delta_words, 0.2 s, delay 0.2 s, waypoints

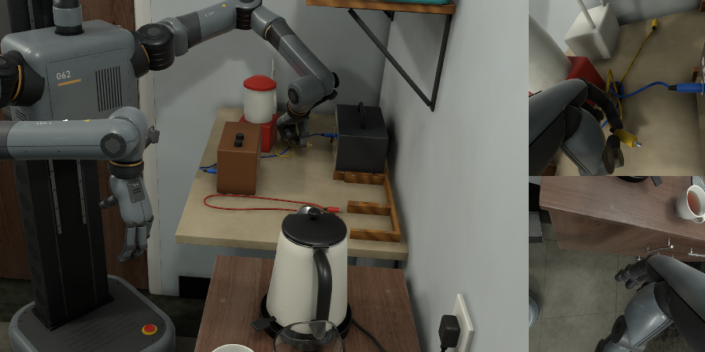R -254 693 1038, -51 82 27, 60 56 -57, 96, tips 17 -13 122, 29 106 124, 6 107 124, -18 107 121. L 135 762 1596, 25 97 -1, 53 -14 -84, 0, tips 13 -35 107, 25 -54 109, 6 -45 63, -14 -43 56. Base. Camera 798, 2 48 88, 100 -5 0

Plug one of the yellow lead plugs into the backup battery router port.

R right 0 tipaway 0t500500500i500500500m500500500r500500500 L right 0 tipaway 0t505491496i499509494m500500501r500500500 B500500500
